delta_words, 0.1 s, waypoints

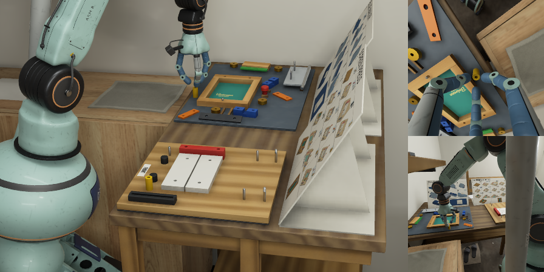R -48 705 1897, 0 100 0, -22 0 97, 23, tips 0 -19 146, 17 10 146, -17 10 146. Base. Camera 766, -1 42 91, 100 3 0

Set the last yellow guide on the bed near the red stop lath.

R left 1 down 19 cw 1 close 1t500500500i500500500m500500500 B500500500
